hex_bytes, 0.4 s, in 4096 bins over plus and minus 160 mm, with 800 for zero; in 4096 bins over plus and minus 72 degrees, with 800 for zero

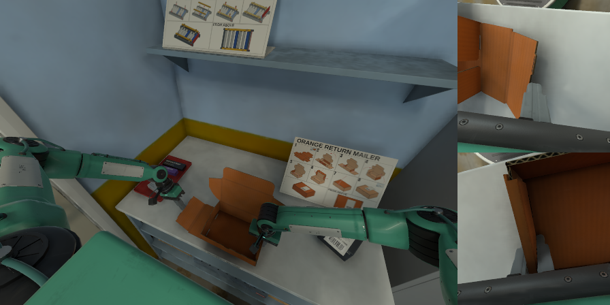R 136 744 285, 1 100 0, -91 1 42, 9. L -215 723 434, 40 90 -19, -81 44 38, 0. Base. Camera 766, 0 66 75, 100 0 0

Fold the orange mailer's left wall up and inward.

800800800800800800EE27FA6B97DD8208047FDFFC800800800
